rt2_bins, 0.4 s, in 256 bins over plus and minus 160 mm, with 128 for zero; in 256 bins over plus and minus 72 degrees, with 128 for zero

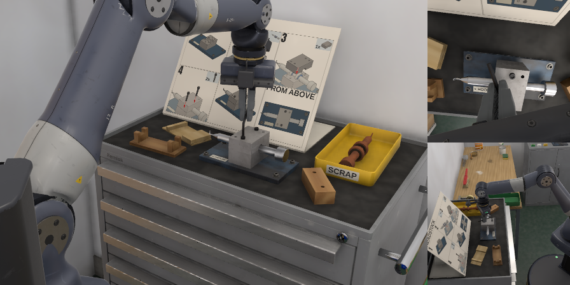R 478 -395 107, 2 -1 -100, -32 -95 0, 4. Base. Camera -567 -170 526, 90 -13 -42, -14 -99 2

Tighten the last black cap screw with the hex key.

0 115 110 128 129 127 73 255 128 128 128
